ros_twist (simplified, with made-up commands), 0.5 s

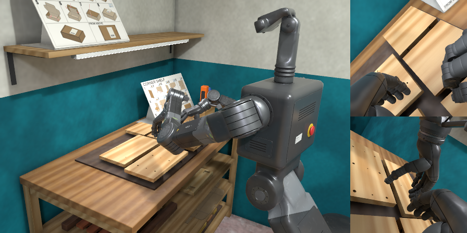R 538 -152 104, 12 32 -94, 35 87 34, 82, tips 14 -2 124, 21 95 125, 4 95 125, -12 96 122, -28 96 106. L 562 -27 98, -21 -1 -98, -98 -6 21, 82, tips 15 2 124, 21 -95 125, 4 -95 125, -12 -96 122, -28 -96 106. Base. Camera -393 968 689, 63 -70 -34, -73 -68 3

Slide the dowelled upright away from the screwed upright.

right_twist: {linear: {x: 0.000, y: 0.002, z: 0.000}, angular: {x: -0.01, y: 0.00, z: 0.00}}
right_gripper: {position: 0.082}
right_thumb: {thumb_x: 0.000, thumb_y: 0.000, thumb_z: 0.000}
right_index: {index_x: 0.000, index_y: 0.000, index_z: 0.000}
right_middle: {middle_x: 0.000, middle_y: 0.000, middle_z: 0.000}
right_ring: {ring_x: 0.000, ring_y: 0.000, ring_z: 0.000}
right_little: {little_x: 0.000, little_y: 0.000, little_z: 0.000}
left_twist: {linear: {x: 0.000, y: 0.002, z: 0.000}, angular: {x: 0.00, y: 0.00, z: 0.00}}
left_gripper: {position: 0.082}
left_thumb: {thumb_x: 0.000, thumb_y: 0.000, thumb_z: 0.000}
left_index: {index_x: 0.000, index_y: 0.000, index_z: 0.000}
left_middle: {middle_x: 0.000, middle_y: 0.000, middle_z: 0.000}
left_ring: {ring_x: 0.000, ring_y: 0.000, ring_z: 0.000}
left_little: {little_x: 0.000, little_y: 0.000, little_z: 0.000}
cmd_vel: {linear: {x: -0.068, y: 0.106}, angular: {z: 0.329}}
